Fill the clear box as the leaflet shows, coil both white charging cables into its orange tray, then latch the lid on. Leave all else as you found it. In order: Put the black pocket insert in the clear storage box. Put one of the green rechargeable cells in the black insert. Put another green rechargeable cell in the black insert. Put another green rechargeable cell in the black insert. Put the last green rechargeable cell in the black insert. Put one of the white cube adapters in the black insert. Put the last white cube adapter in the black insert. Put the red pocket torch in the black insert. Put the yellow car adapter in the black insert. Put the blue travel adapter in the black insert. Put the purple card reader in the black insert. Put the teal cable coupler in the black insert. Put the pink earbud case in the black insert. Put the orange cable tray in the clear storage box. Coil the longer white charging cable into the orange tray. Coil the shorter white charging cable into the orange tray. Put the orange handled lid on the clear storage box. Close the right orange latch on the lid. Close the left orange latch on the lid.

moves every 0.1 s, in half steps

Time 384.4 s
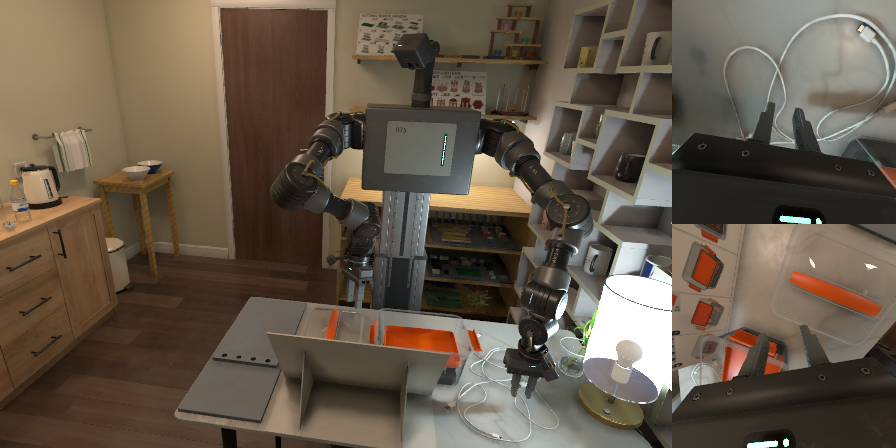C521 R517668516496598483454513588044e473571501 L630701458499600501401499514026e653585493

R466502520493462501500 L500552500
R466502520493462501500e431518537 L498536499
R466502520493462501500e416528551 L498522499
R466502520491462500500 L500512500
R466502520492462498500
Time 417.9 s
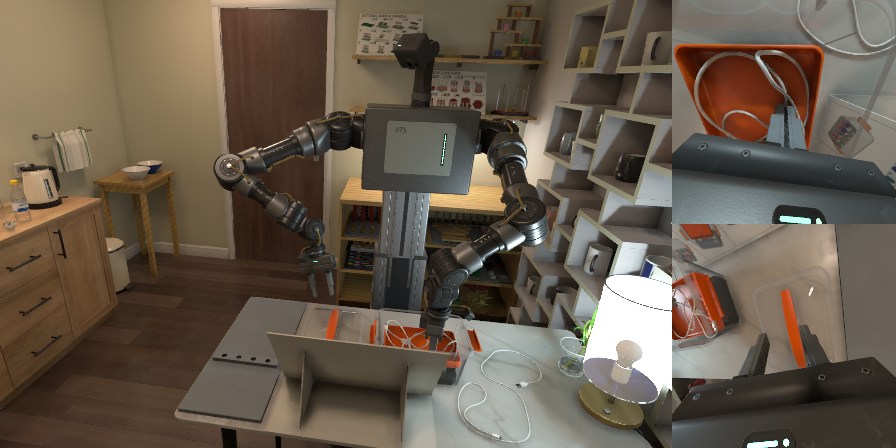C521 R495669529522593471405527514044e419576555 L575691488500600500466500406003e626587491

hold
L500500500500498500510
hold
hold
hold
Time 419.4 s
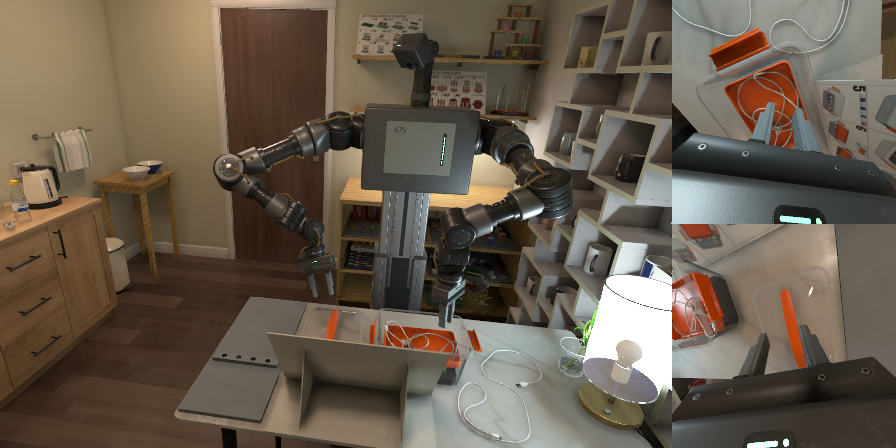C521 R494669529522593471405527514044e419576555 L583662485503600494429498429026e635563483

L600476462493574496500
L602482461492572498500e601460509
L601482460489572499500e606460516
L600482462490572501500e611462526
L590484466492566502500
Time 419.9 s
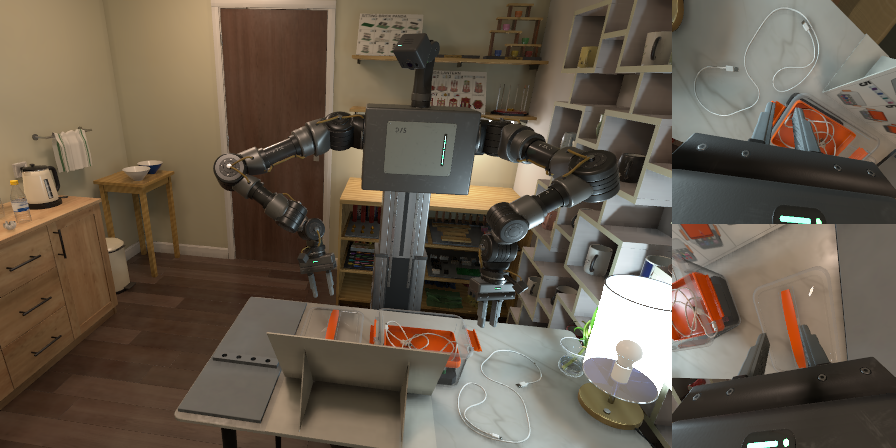C521 R495669529522593472405527514044e419576555 L608656475498599486401496486026e661553486

L573486472493552501500
L549492482495538502500
L524496490497520501500
L506498497
hold
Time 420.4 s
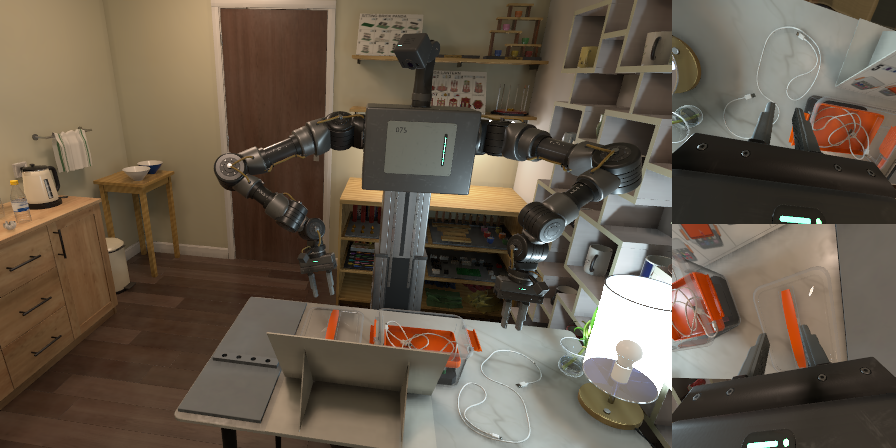C521 R495669529522593471405526514044e419576555 L619654470492598483401495515026e674550491

hold
L500500500500500500500
hold
hold
L507516495503500499500
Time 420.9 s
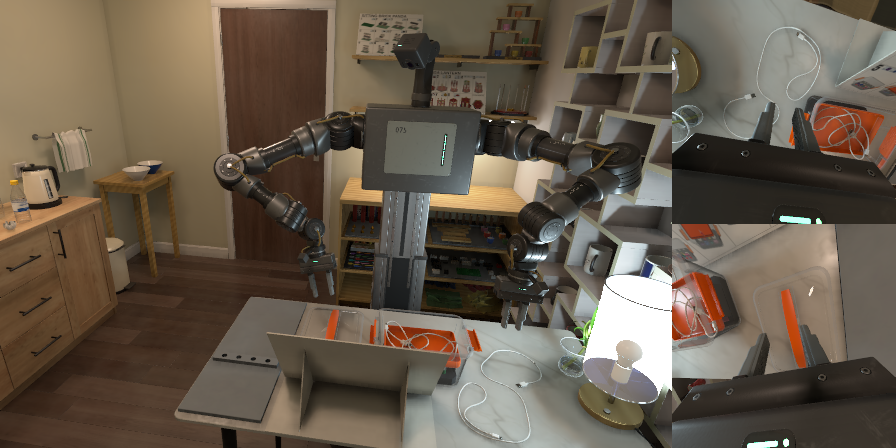C521 R495669529522593471405527514044e419576555 L619654470492598483401495515026e674550491

L516536488504500498500
L528562479507500495500
L535582471509500496500
L539596467512500495500e483566502
L542598466512500495500e474572501
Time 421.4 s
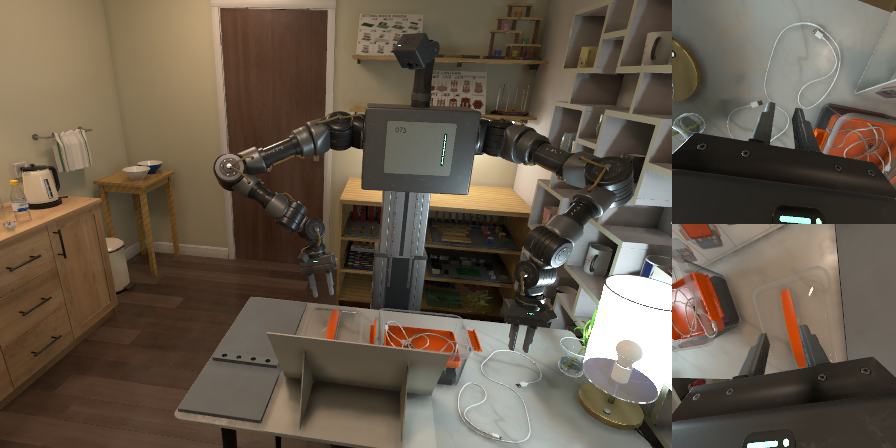C521 R495669529522593471405527514044e419576555 L626671465496599491401497514026e671561491

L541596468512500495500e465572501
L537588471510500494500
L529580477507500495500
L521572484505500496500
L512568491
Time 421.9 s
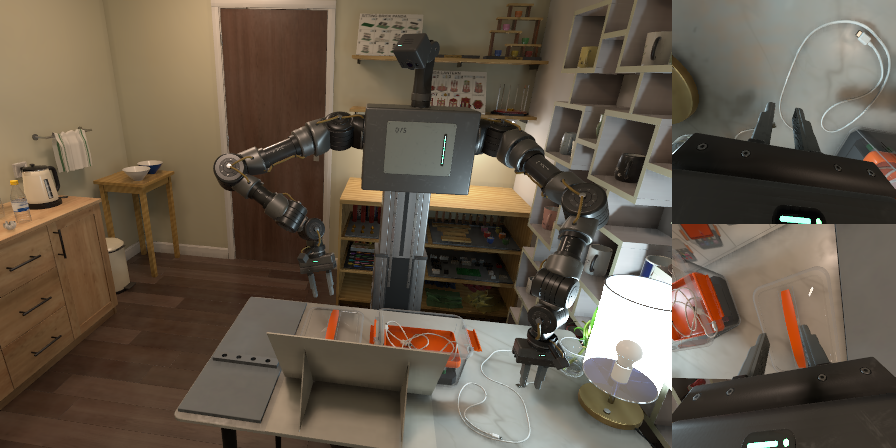C521 R495669529522593471405527514044e419576555 L634693458500600500401500514026e660578491

L507566495
L504562498
L501554498
L500542500500500500500
L500526500
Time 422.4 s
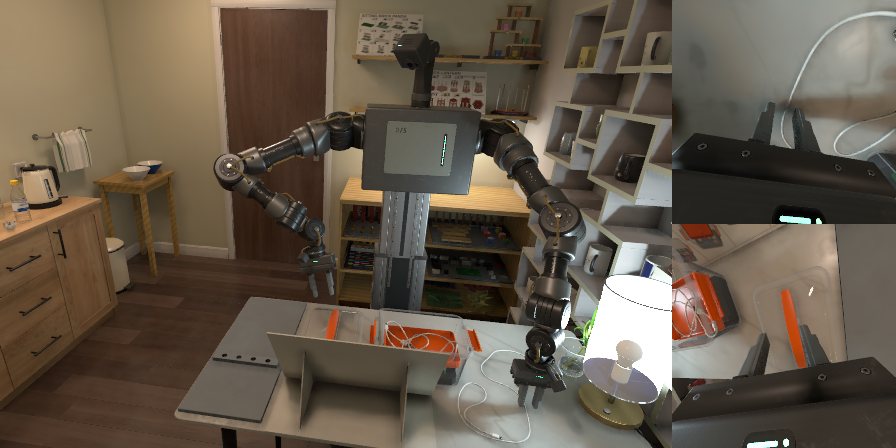C521 R495669529522593471405527514044e419576555 L635708457500600500401500514026e651590495

L500514500
hold
L500502500
hold
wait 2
L500500500500500500474
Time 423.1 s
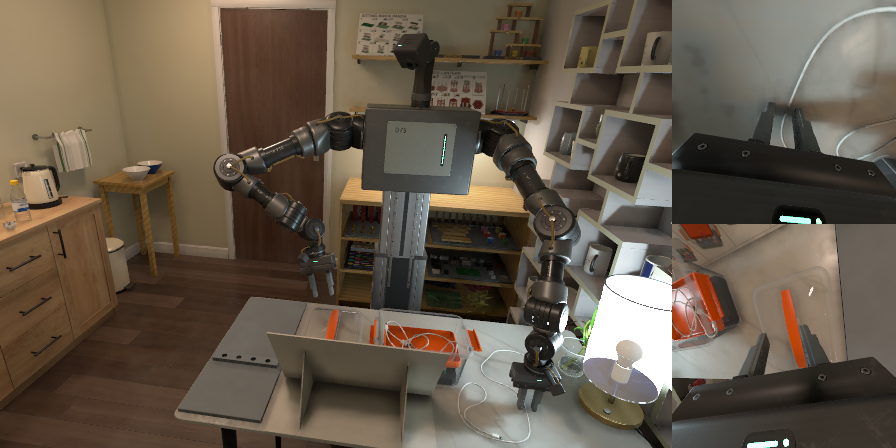C521 R495669529522593471405527514044e419576555 L635710457500600500401500514026e649592495

hold
hold
hold
L502492501
L500470500502500501500
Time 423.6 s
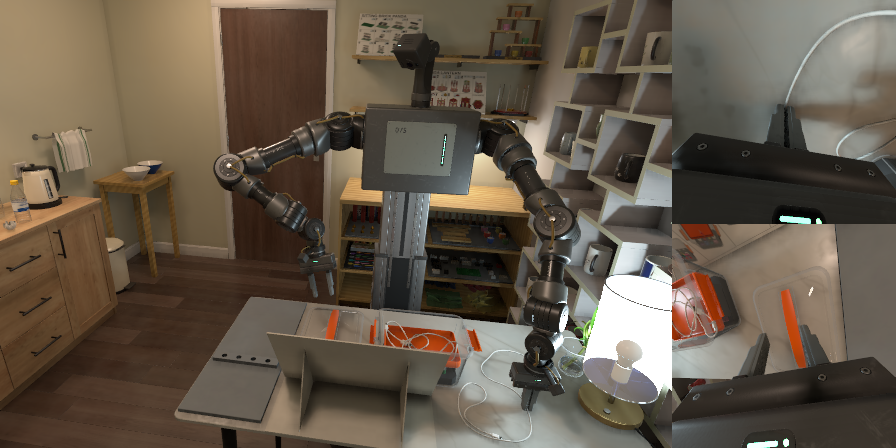C521 R495669529522593471405527514044e419576555 L635709458500600500401500514003e650592495

L500444500505500503500
L500422500
L502410501503500502500
L500398500502500504500
L499394502504500505500
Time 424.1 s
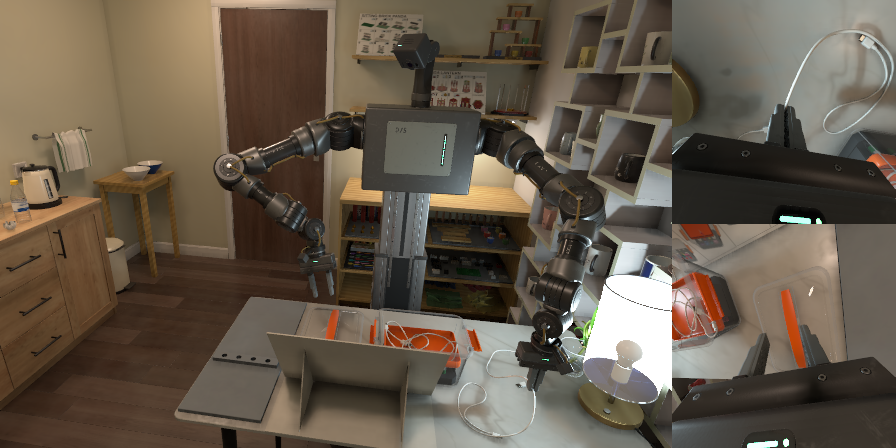C521 R495669529522593471405527514044e419576555 L635690457498600502401498514003e662576491

L499392502503500506500e550416496
L501392503504502509500e548420500
L502392501505512516500e552422506
L500392500504522521500
L500392500504528525500
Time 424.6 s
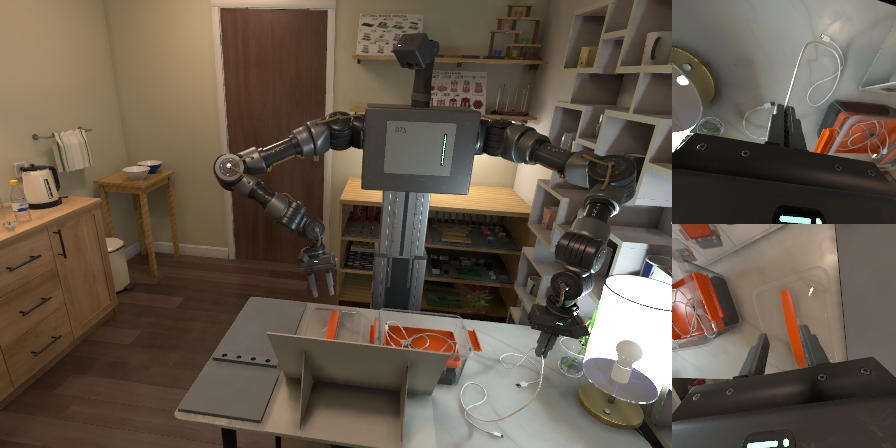C521 R495669529522593472405527514044e419576555 L635663457488599505403487521003e675556492

L499392502505528528500
L499394502506528531500
L499396502505526532500
L500400500502526533500
L500402500502524533500
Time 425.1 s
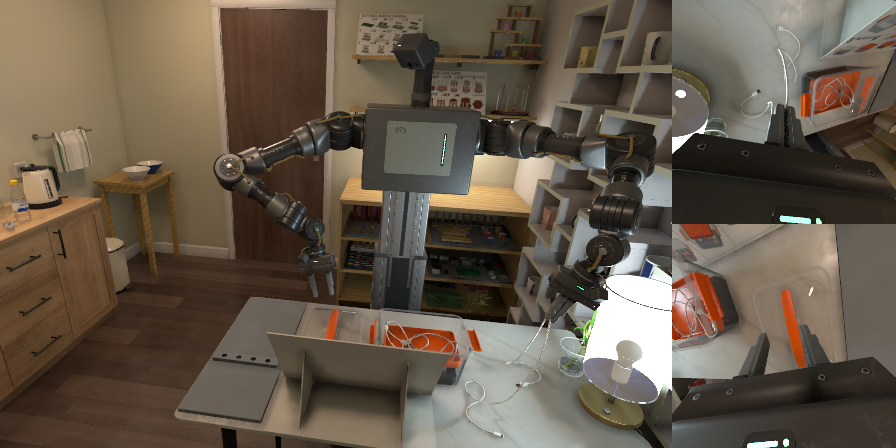C521 R495669529522593471405527514044e419576555 L635636458465593513418463542003e686542498

L500404500502524533500
L498402499499524534500
L498400499496524535500
L500398500496524535500
L499394502495522534500
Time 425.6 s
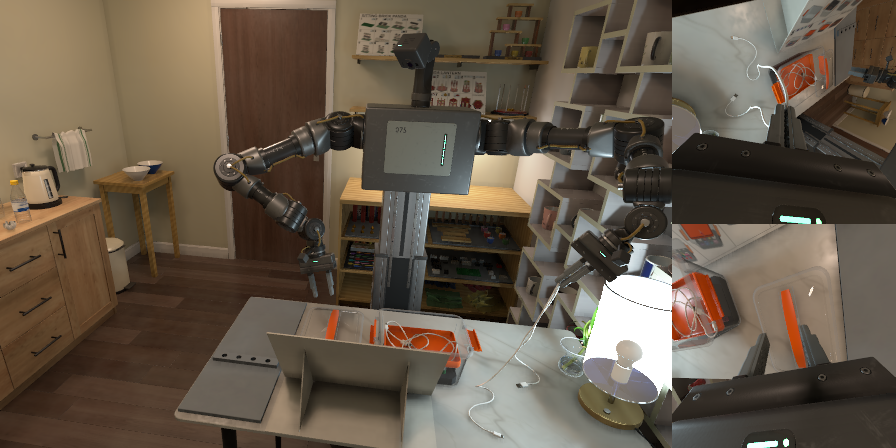C521 R495669529522593471405527514044e419576555 L635611458443579522443443558003e691533503

L500392500493522533500
L500392500491522532500
L499392502489520531500
L497392501488518530500
L497392501486518529500
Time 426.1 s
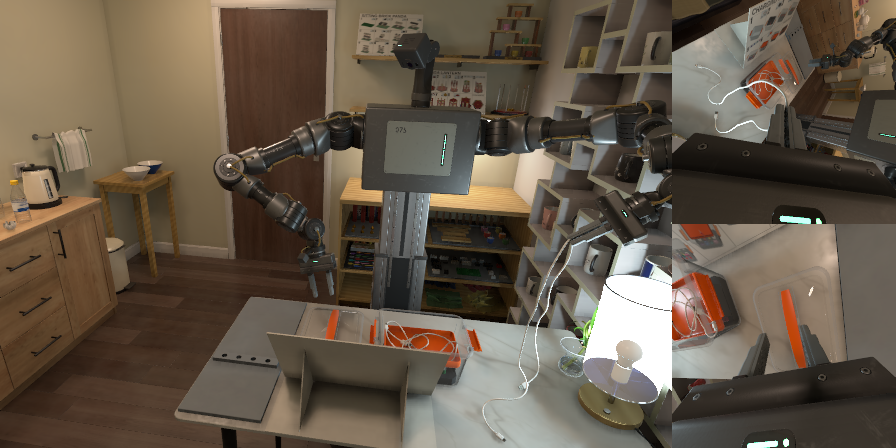C521 R495669529522593472405527514044e419576555 L635583458428563527471436572003e692523506

L500394500484518528500
L499392502482516527500
L499390502482516524500
L496392502482516524500
L494392503482514524500
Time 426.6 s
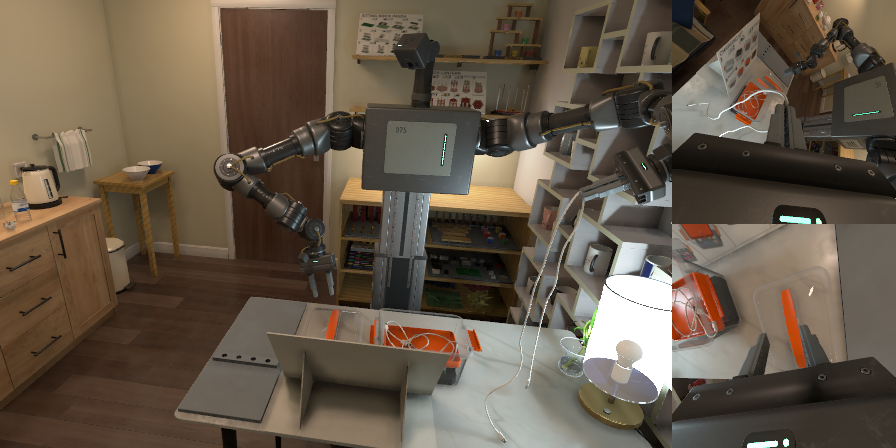C521 R495669529522593471405527514044e419576555 L635556458419551530496445583003e691512510

L490392506481514521500
L488392509481514521500
L482392511479514520500
L476394514479512520500
L472392516477512519500
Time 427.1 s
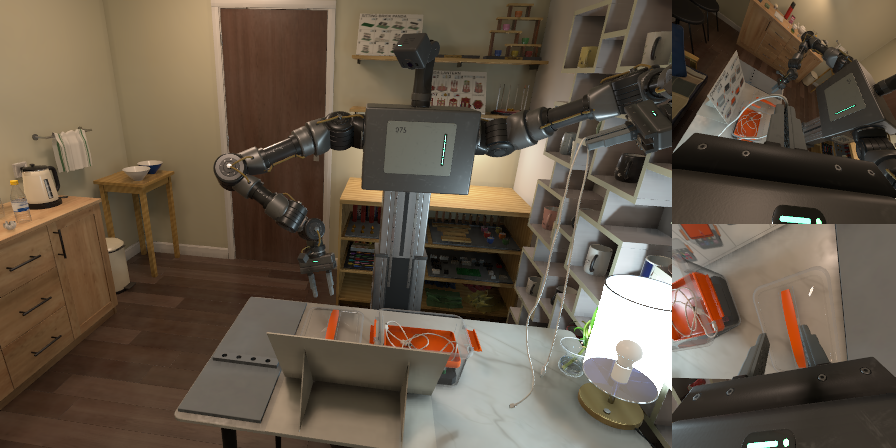C521 R495669529522593471405527514044e419576555 L631528460414541532515462591003e691504514

L469392519477512519500
L462396522477512517500
L457404526475512516500e488480505
L452416528474514513500
L448438530475516511500
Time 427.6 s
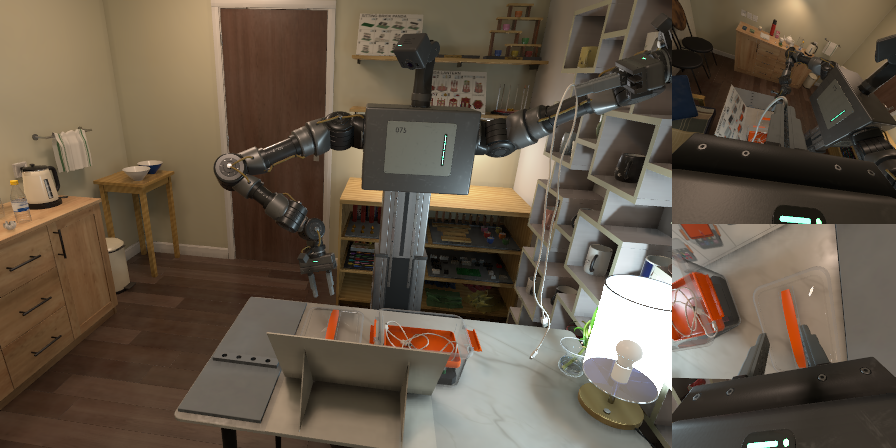C521 R495669529522593471405527514044e419576555 L621503466413535533530485594003e688498516

L442456534476520510500
L438472536475524507500
L435480537476526505500
L431486541476528502500
L427490544477530501500
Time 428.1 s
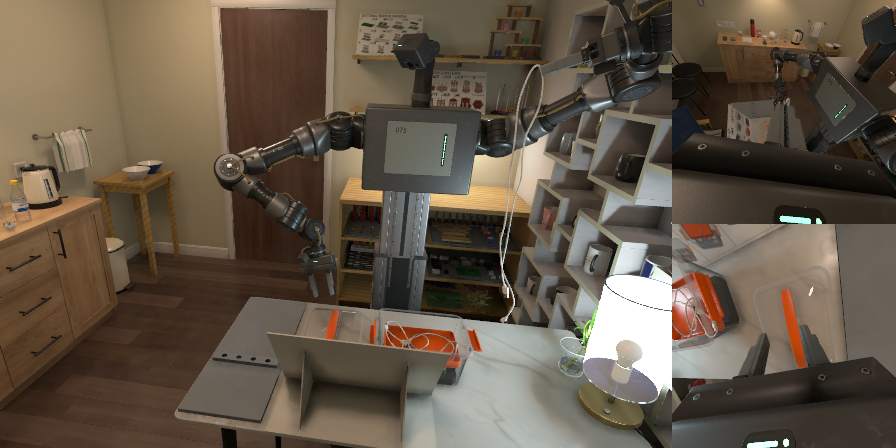C521 R495669529522593472405526514044e419576555 L605496475419539543549507587003e683496513

L424492544477532501500
L427494544477530503500
L432498539478528506500
L438500536478528506500
L444500535480528507500
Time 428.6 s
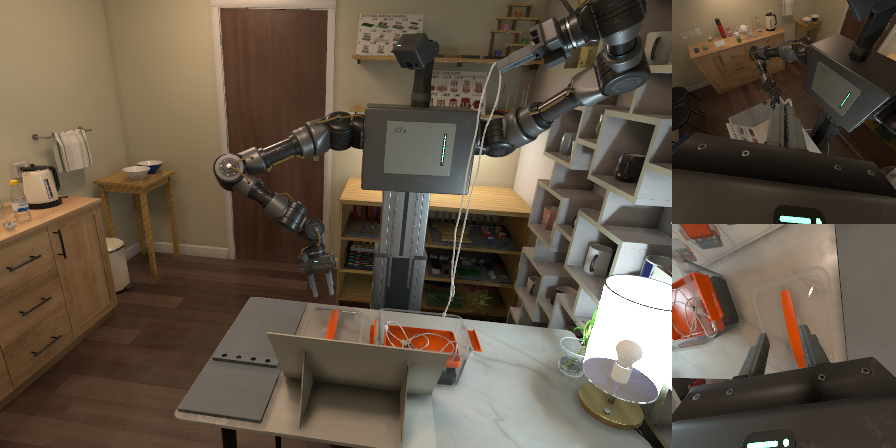C521 R495669529522593471405527514044e419576555 L587495486431547555570524568003e672491510

L449498533480526507500
L451500530479526509500
L455500527479524509500
L461500524480522511500
L468498521481522512500
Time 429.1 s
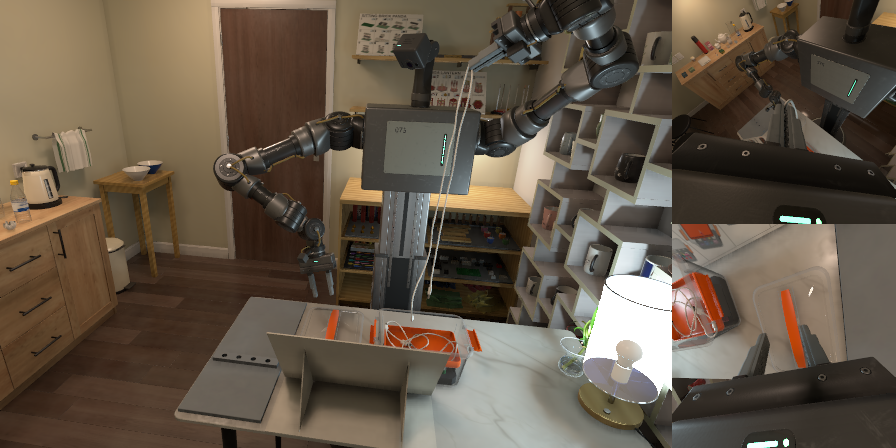C521 R495669529522593471405527514044e419576555 L575495494440553560580540545003e663488508

L472500516483520513500
L476500514484516512500
L480500511491510508500
L486498508496504502500
L492500507500502500500
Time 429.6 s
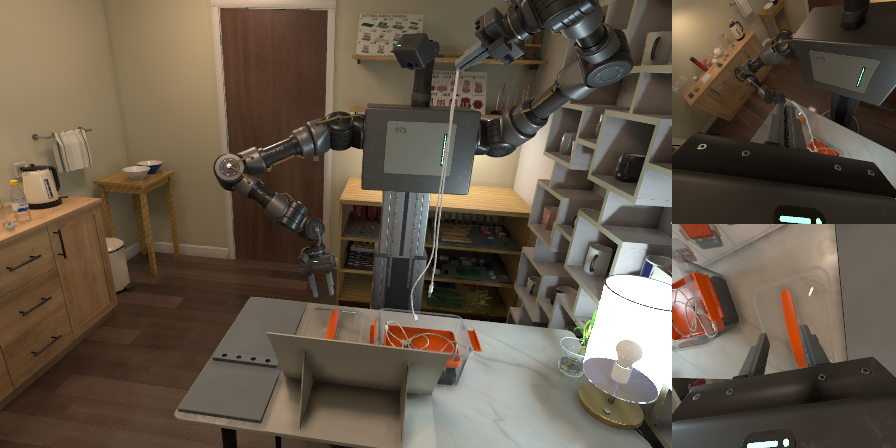C521 R495669529522593471405527514044e419576555 L569495497443555561581551530003e659487507

L495500504
hold
hold
hold
L500514500502502497500
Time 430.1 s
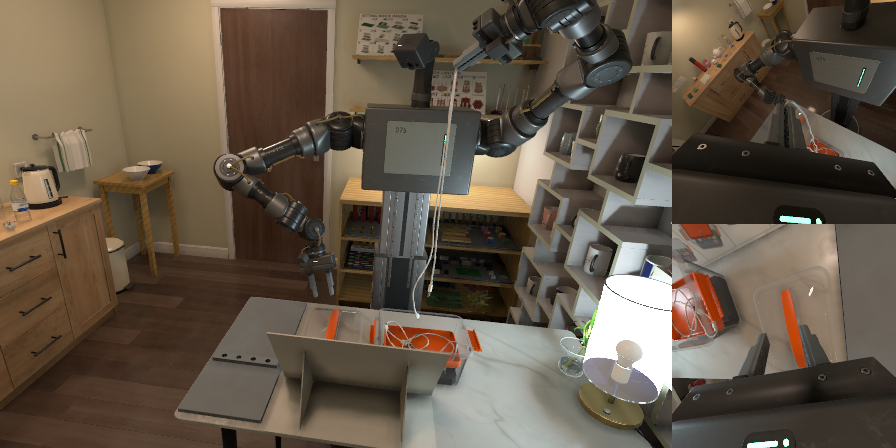C521 R495669529522593471405527514044e419576555 L568495498443555561581551530003e659487507

L500528500504506493500
L498536499505506491500
L499536497506504494500
L500534496505504496500
L500534496506504497500e489510487
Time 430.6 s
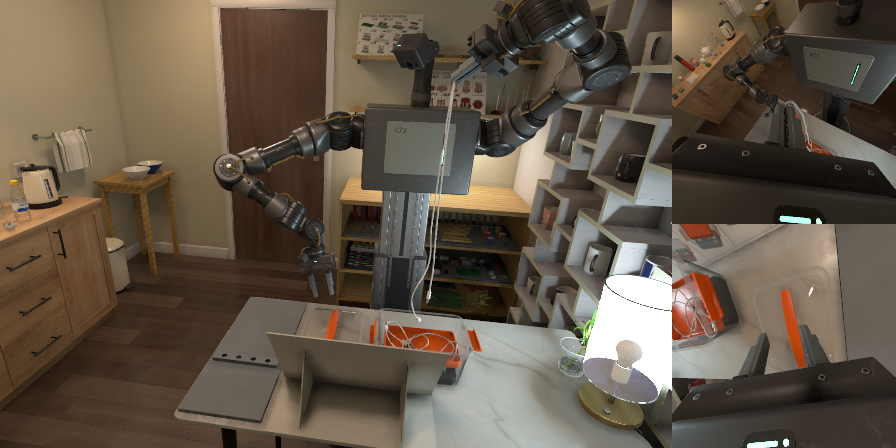C521 R495669529522593472405527514044e419576555 L568503497449555566585545528003e657489504

L499534497506504497500e486510488
L498534496505502496500e491512488
L497534494505502496500
L498534495505504496500
L499534497507504495500
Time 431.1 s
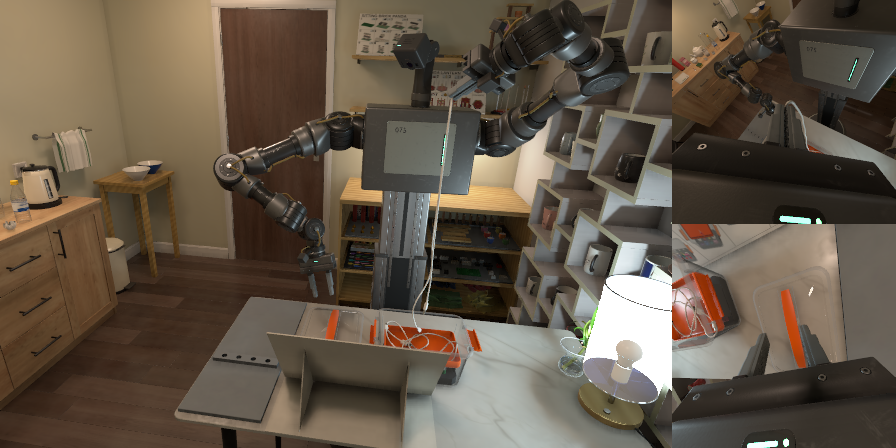C521 R495669529522593471405527514044e419576555 L568512496452553570587541528003e655492501

L501534498507502495500
L501534498506502494500
L501532498505504496500
L502532501505504496500
L504534500506502494500
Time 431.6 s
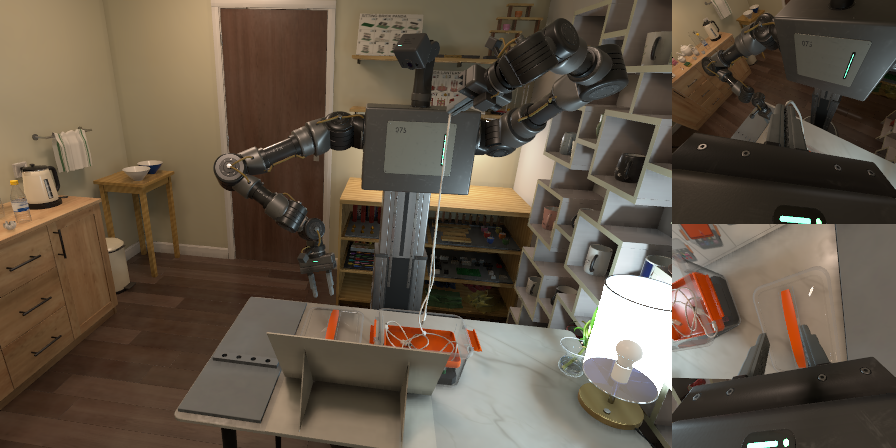C521 R495669529522593471405527514044e419576555 L568520495457551574589536528003e653496499

L507534499506502494500
L509534500506502494500
L511532501506502494500
L512534500507502495500
L513534501507502495500
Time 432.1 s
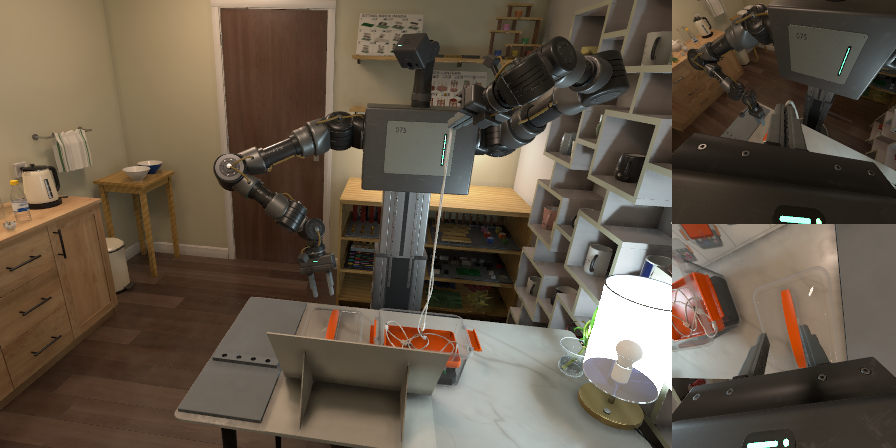C521 R495669529522593471405527514044e419576555 L570529495461549578591529528003e654499497

L516534500506500494500
L518532501506500494500
L520534502506502494500
L521534503506502494500
L520534505506502494500
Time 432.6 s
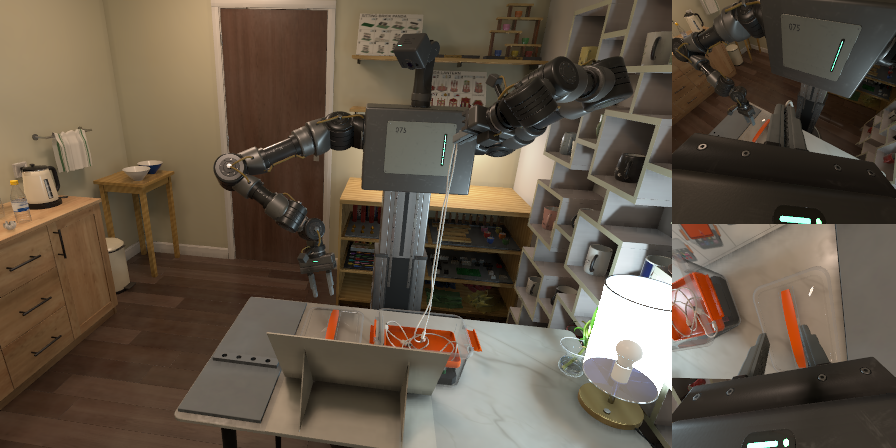C521 R495669529522593471405527514044e419576555 L574538496464547581593523528003e656502496

L519534506506502494500
L518534508507504492500
L516532509507504492500
L514532512508502491500
L510534515509502489500
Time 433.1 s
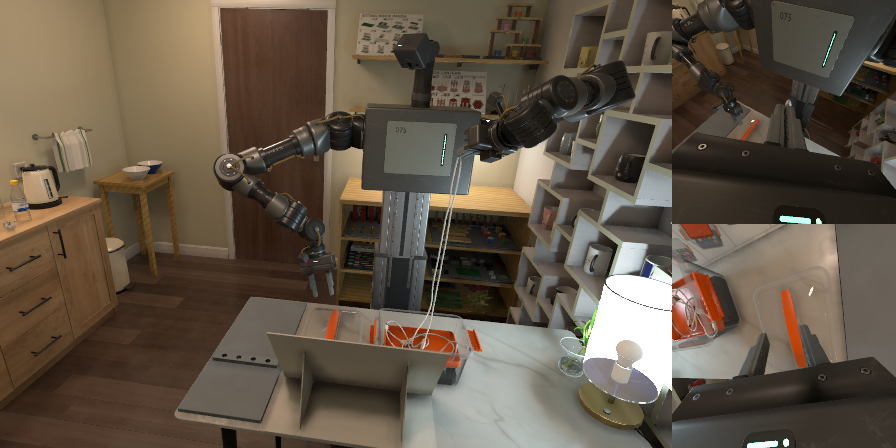C521 R495669529522593471405527514044e419576555 L579546498469544584595515527003e656504495

L506534517511502485500
L500534521510504483500
L493534524511504481500
L483534525512504479500
L476534526511502476500
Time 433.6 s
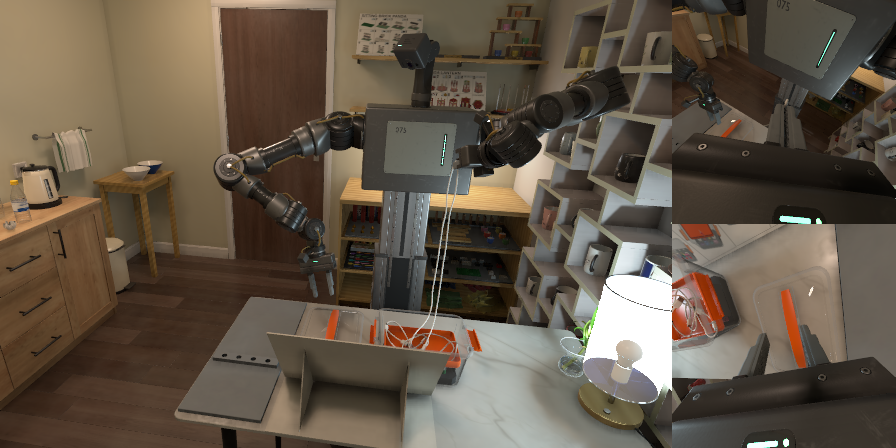C521 R495669529522593471405527514044e419576555 L578555503477540589597498526003e652507492

L468534523510502474500
L460532521509502473500
L451534521508500470500
L444532519506498469500
L435534514504494468500
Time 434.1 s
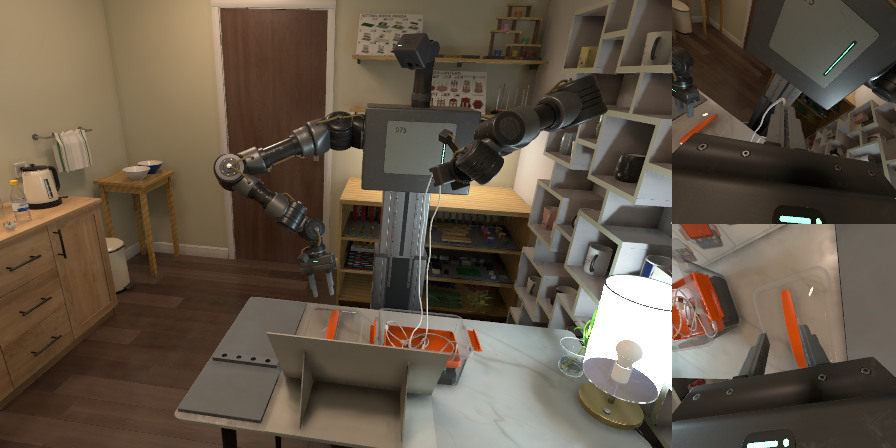C521 R495669529522593471405526514044e419576555 L567564508488537592593472524003e636513488

L432534507502490469500
L434532499498482471500
L437530494494474474500
L438530488490470481500e479538488
L437530485488470489500e484538491
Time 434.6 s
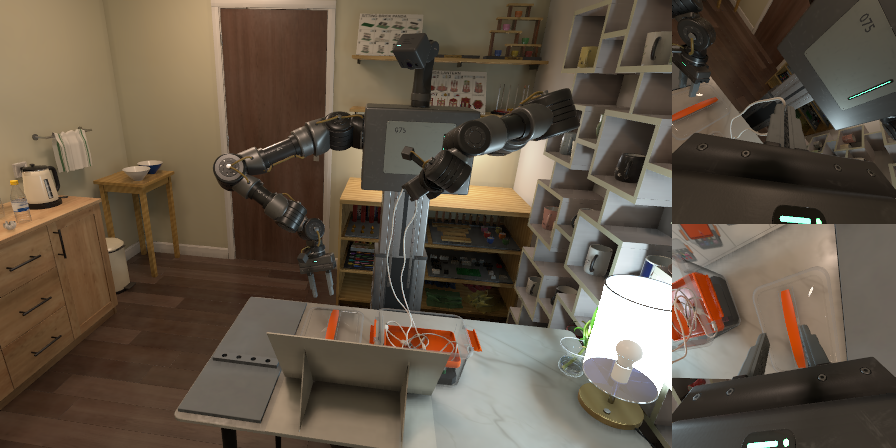C521 R495669529522593471405527514044e419576555 L550572508482543589578451539003e623520486

L444526482486468492500e501540489
L454522481487464495500
L467518481490462497500
L476514482494460499500
L482512483494458499500
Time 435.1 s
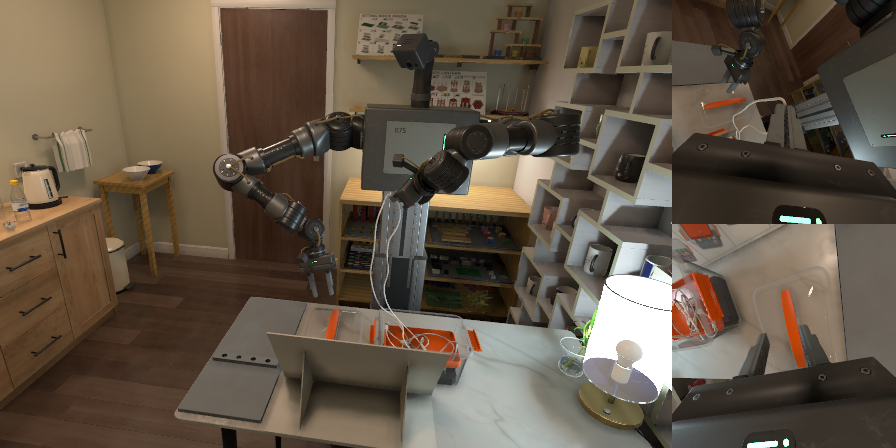C521 R494669529522593471405527514044e419576555 L539577504460552575560452565003e629532483

L482512483495458497500
L481512480496458495500
L482512478497458494500
L485514478498460492500
L489514475498460492500
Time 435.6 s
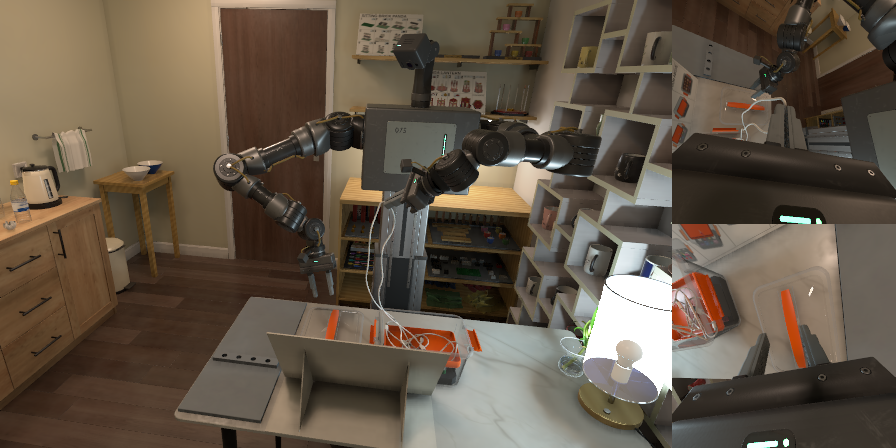C521 R495669529522593471405527514044e419576555 L535581499438557554530453583003e640541482

L491516472500460491500
L496518466503460490500
L500524459509462489500
L506526453512462486500
L518530448516466484500
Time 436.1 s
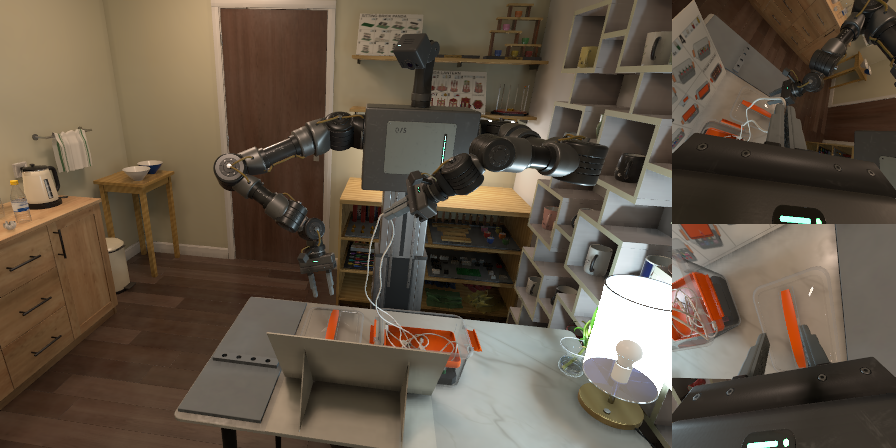C521 R495669529522593471405527514044e419576555 L534586489429561534496447585003e645546482

L532532444519470483500
L547534446522472482500
L560534451523472481500
L571532460523472481500
L574532466524472482500
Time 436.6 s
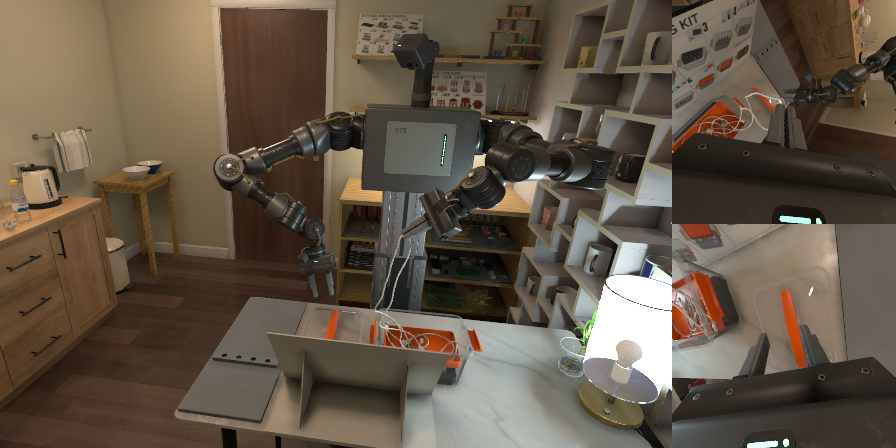C521 R495669529522593471405527514044e419576555 L546594476431567528466436569003e651547484

L577532474524472482500
L575532481524472482500
L574530487524472482500
L571530492524472482500
L567530499523472483500
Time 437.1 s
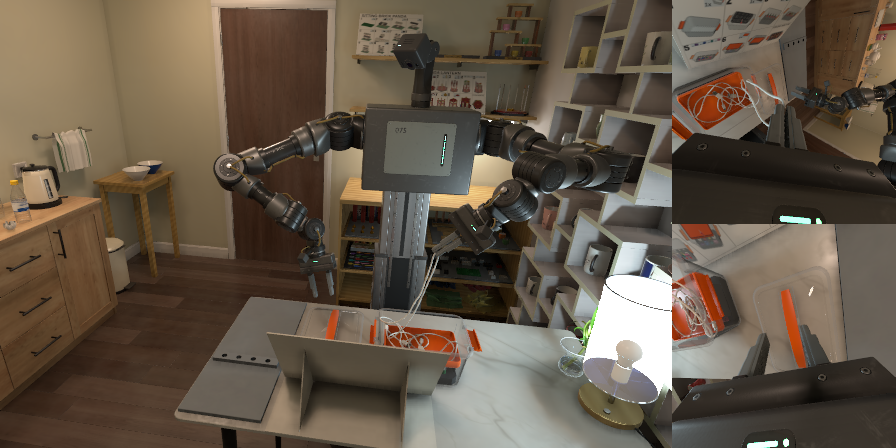C521 R495669529522593471405527514044e419576555 L565603471435572526441431542003e663550487

L558528503522474485500
L536518502515482490500
hold
L500502500
hold
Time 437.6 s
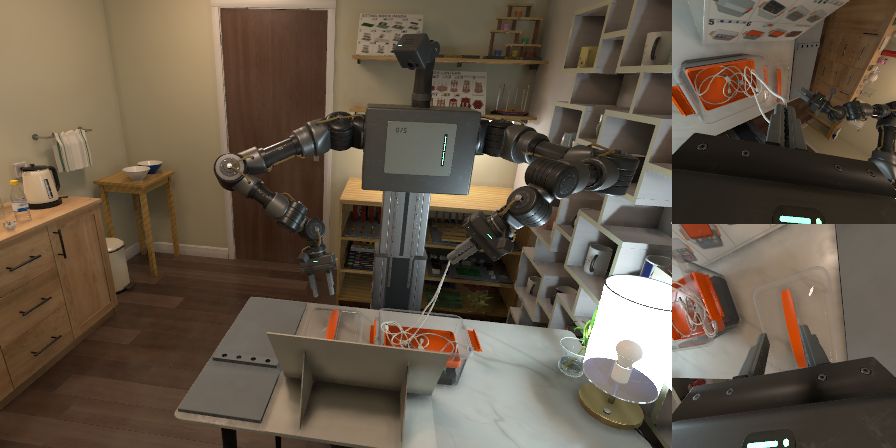C521 R495669529522593471405527514044e419576555 L573606471437574526431432527003e668552489

hold
L520512505508488493500
L541524509517476487500
L550530512522470485500
L548530516523470483500e531508515
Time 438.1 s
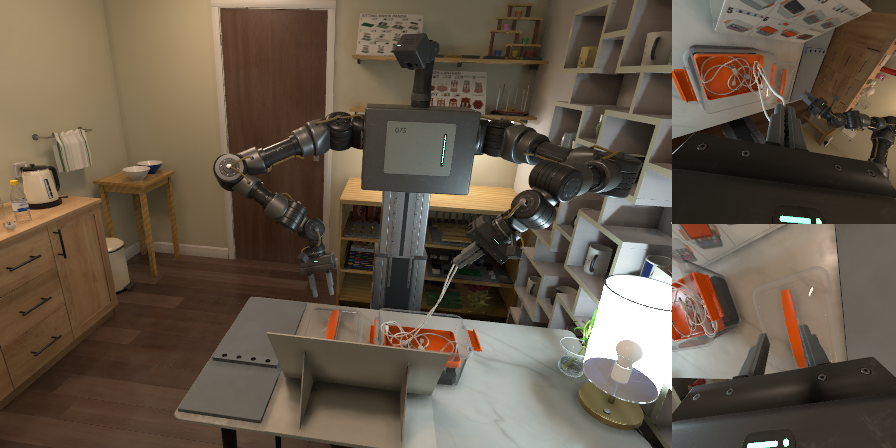C521 R495669529522593471405527514044e419576555 L579610473439576525424436511003e673554491

L545530518522470482500e530508517
L541532521522468482500e530510517
L539532524521468484500
L540530527521468484500
L540530532519470483500
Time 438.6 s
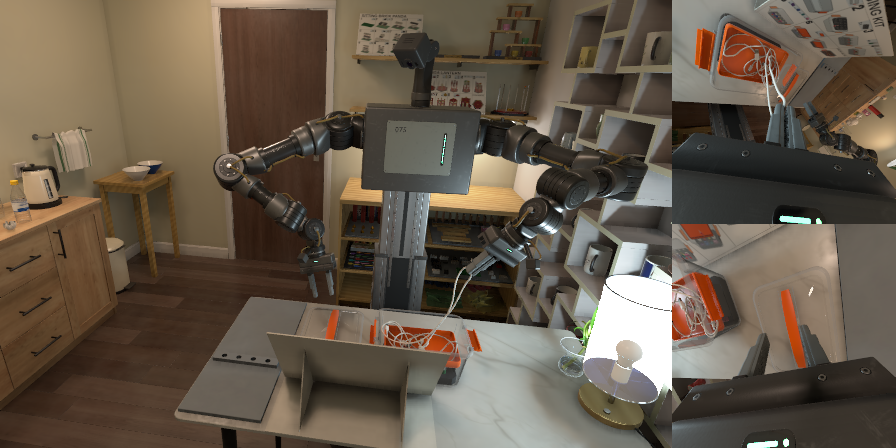C521 R495669529522593472405527514044e419576555 L590618478444580523417449477003e681557495

L542530535520468481500
L538530538518468480500
L535530540517466482500
L532530546517466482500
L528530548516468484500
